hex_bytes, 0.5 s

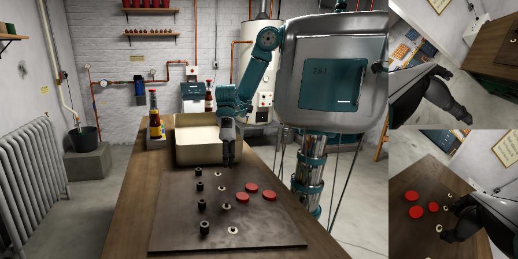R 107 337 645, 0 100 1, -16 1 -99, 55, tips 15 12 125, 24 81 125, 6 81 125. L 508 193 475, 0 100 0, 37 0 93, 96, tips 15 12 123, 21 -106 124, 4 -106 125. Base. Camera 453, -1 34 94, 100 1 0

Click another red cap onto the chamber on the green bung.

A2FABCA7E8017EC6486E9800800800800800800800800800800800800800800800000800800800800800800800800800800800800
